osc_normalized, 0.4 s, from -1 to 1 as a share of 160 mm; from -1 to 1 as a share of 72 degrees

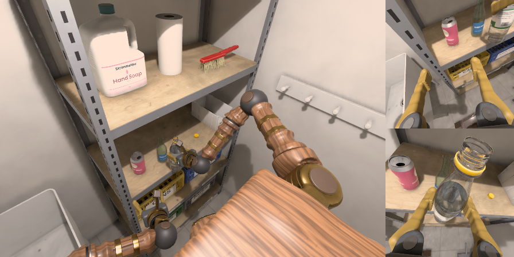R 536 -241 143, 86 -12 -50, -13 -99 0, 56. L 437 -17 120, 85 -23 -47, -26 -97 0, 85. Camera 75 142 836, 51 -54 -67, -69 -72 6

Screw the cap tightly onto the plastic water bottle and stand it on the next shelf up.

[0.120, 0.323, -0.030, 0.000, -0.006, 0.036, -0.05, 0.000, 0.000, 0.000, 0.000, 0.000, 0.000, -0.71]
